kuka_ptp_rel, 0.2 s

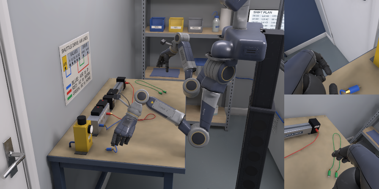R joints -44 53 50 121 -53 -102 4, 460 -240 227, 15 15 -98, 71 -71 0, 96, tips 15 -12 123, 21 106 124, 4 106 125, -13 107 122, -28 104 102. L joints 44 20 -37 100 -24 -94 88, 480 412 59, 36 3 -93, 7 -100 0, 9, tips 17 -30 106, 18 -64 107, 6 -43 74, -10 -40 66, -21 -39 59. Torso joints 627. Base. Camera 0 1348 725, 33 -87 -38, -94 -35 0

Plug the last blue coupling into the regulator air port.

L: PTP_REL {A1 -1.76, A2 -0.70, A3 -1.07, A4 -1.13, A5 -0.07, A6 1.96, A7 0.35}
L: GRIP(9.4)
